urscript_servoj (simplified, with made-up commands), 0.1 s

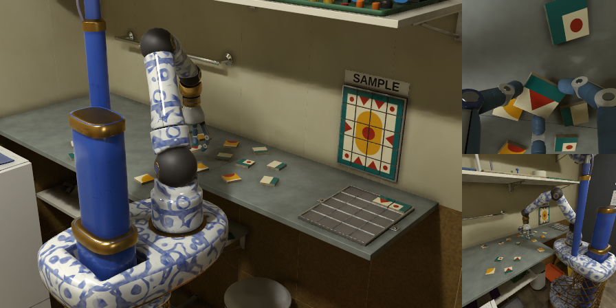R joints -70 29 -31 101 16 53 47, 391 326 58, 4 -1 -100, 97 -24 4, 51, tips 0 -30 146, 31 17 146, -30 17 146. Torso joints 513. Base. Camera -816 -1154 838, 63 67 -39, 73 -68 1
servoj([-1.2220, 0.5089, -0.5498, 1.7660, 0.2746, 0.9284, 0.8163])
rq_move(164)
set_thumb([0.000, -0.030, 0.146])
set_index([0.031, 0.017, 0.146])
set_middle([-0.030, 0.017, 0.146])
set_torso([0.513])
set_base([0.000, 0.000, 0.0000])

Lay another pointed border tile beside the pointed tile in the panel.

servoj([-1.1570, 0.4555, -0.6147, 1.8650, 0.2695, 0.8934, 0.8127])
rq_move(190)
set_thumb([0.000, -0.027, 0.144])
set_index([0.021, 0.013, 0.144])
set_middle([-0.020, 0.012, 0.144])
